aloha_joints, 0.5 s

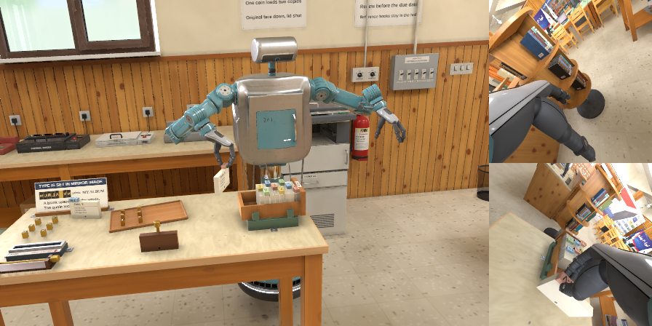R joints 41 54 -19 104 85 -83 -38, 472 -295 207, 7 -2 -100, 42 91 2, 13, tips 15 33 124, 21 60 125, 4 61 125. L joints -29 62 46 136 49 -90 51, 345 470 219, 0 0 -100, -85 -52 0, 96, tips 15 12 123, 21 -106 124, 4 -106 125. Torso joints 348. Base. Camera 1844 -405 631, -95 13 -30, 15 99 -5
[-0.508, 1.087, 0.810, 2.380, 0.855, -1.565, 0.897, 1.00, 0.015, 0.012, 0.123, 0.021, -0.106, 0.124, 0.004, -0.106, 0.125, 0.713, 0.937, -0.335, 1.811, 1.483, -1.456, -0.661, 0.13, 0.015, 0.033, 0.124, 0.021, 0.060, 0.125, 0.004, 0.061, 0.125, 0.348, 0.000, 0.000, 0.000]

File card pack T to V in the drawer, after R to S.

[-0.508, 1.085, 0.811, 2.381, 0.857, -1.564, 0.896, 1.00, 0.015, 0.012, 0.123, 0.021, -0.106, 0.124, 0.004, -0.106, 0.125, 1.017, 0.631, -0.554, 1.487, 1.442, -1.591, -0.941, 0.01, 0.017, 0.052, 0.117, 0.020, 0.048, 0.121, 0.005, 0.054, 0.122, 0.348, 0.000, 0.000, 0.000]
